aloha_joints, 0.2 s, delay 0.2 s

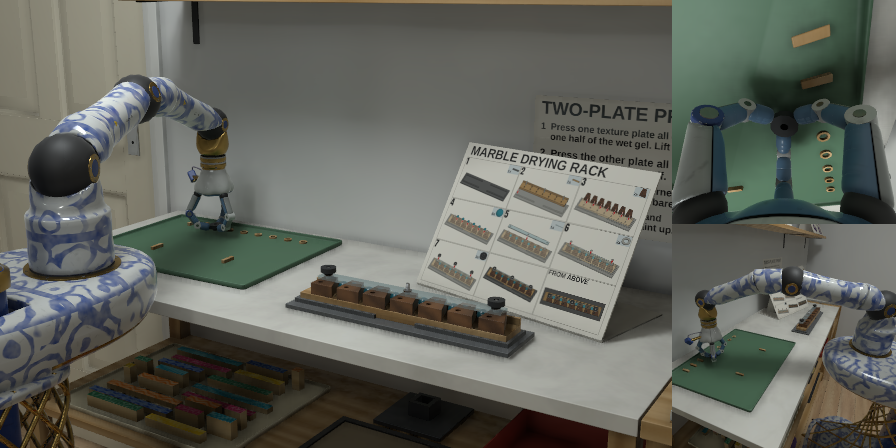R joints -27 72 -21 43 22 67 55, 664 213 15, 0 1 -100, 72 -70 -1, 25, tips 0 -21 131, 18 10 131, -18 10 131. Torso joints 532. Base. Camera -947 -1215 597, 80 54 -26, 56 -83 -1
[-0.464, 1.265, -0.363, 0.753, 0.387, 1.171, 0.967, 0.18, 0.000, -0.021, 0.131, 0.018, 0.010, 0.131, -0.018, 0.010, 0.131, 0.532, 0.000, 0.000, 0.000]

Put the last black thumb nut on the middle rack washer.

[-0.466, 1.235, -0.365, 0.759, 0.381, 1.195, 0.968, 0.08, 0.000, -0.020, 0.131, 0.015, 0.009, 0.130, -0.016, 0.009, 0.130, 0.532, 0.000, 0.000, 0.000]
